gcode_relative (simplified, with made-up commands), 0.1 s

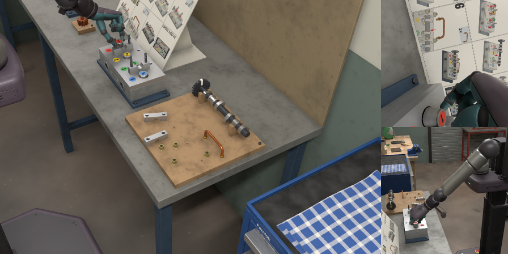R 529 212 85, 20 -48 -86, 92 39 0, 14, tips 15 27 124, 15 67 125, 7 45 63, -10 43 56, -22 42 51. Base. Camera -12 -1066 971, 41 60 -69, 84 -53 3

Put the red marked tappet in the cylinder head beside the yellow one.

G91 G1 X-0.2 Y0.0 Z-2.7 A0.0 B0.0 C0.0 S0.0
